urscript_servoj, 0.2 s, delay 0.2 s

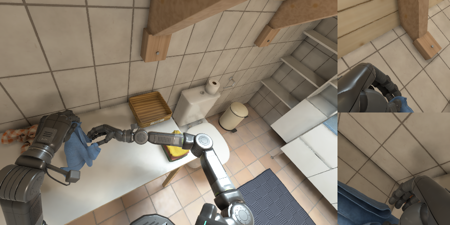R joints 88 18 -89 78 136 -3 34, 588 160 269, -17 98 -10, 98 17 0, 31, tips 15 24 124, 21 70 125, 4 70 126, -12 71 121, -28 73 110. L joints 77 34 -11 102 65 -78 5, 553 199 476, 58 -41 -71, -58 40 -71, 0, tips 15 -41 123, 21 -56 126, 4 -55 125, -12 -50 122, -27 -52 110. Torso joints 249. Base. Camera 179 183 994, 45 -47 -76, -48 -84 23
servoj([1.5392, 0.3085, -1.5568, 1.3569, 2.3770, -0.0605, 0.5944]) # right
rq_move(172) # right
set_thumb([0.015, 0.024, 0.124]) # right
set_index([0.021, 0.070, 0.125]) # right
set_middle([0.004, 0.070, 0.126]) # right
set_ring([-0.012, 0.071, 0.121]) # right
set_little([-0.028, 0.073, 0.110]) # right
servoj([1.3363, 0.5872, -0.1847, 1.7834, 1.1321, -1.3649, 0.0907]) # left
rq_move(255) # left
set_thumb([0.015, -0.041, 0.123]) # left
set_index([0.021, -0.056, 0.126]) # left
set_middle([0.004, -0.055, 0.125]) # left
set_ring([-0.012, -0.050, 0.122]) # left
set_little([-0.027, -0.052, 0.110]) # left
set_torso([0.249])
set_base([0.000, 0.000, 0.0000])

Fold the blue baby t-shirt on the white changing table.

servoj([1.5885, 0.3075, -1.5836, 1.3606, 2.3914, -0.0562, 0.6285]) # right
rq_move(171) # right
set_thumb([0.015, 0.023, 0.124]) # right
set_thumb([0.016, -0.048, 0.120]) # left
set_index([0.020, -0.049, 0.123]) # left
set_middle([0.004, -0.053, 0.124]) # left
set_base([0.000, 0.000, -0.0001])
